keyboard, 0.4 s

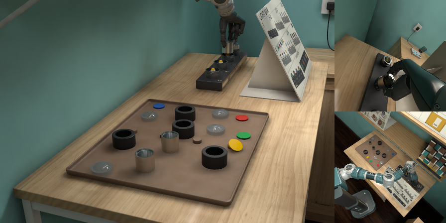R 217 386 1556, -3 100 -1, 60 2 80, 36, tips 15 20 124, 24 71 125, 6 70 125, -10 43 56, -22 42 51. Base. Camera 494, -1 39 92, 100 3 0

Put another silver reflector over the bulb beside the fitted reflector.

> d8 f8 k1 j8 x15
